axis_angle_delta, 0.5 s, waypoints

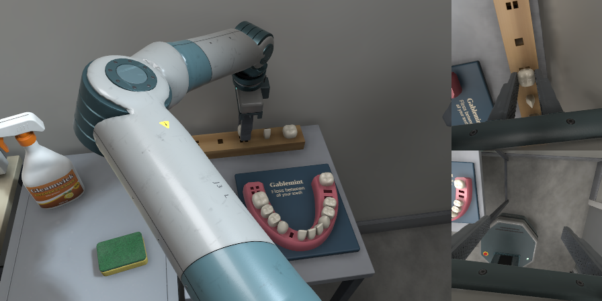R 536 -100 1024, 0 0 -100, 0 -100 0, 128. L 713 303 807, 8 0 -100, 99 7 8, 29. Camera 91 368 1506, 62 -2 -78, -3 -100 0

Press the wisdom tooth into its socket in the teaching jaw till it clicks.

right position: 0.0 0.0 0.0; rotation: 0.43 -0.90 -0.05 0.1
left position: -1.3 -0.1 4.7; rotation: 0.00 0.00 -1.00 22.1; gripper: 2.6
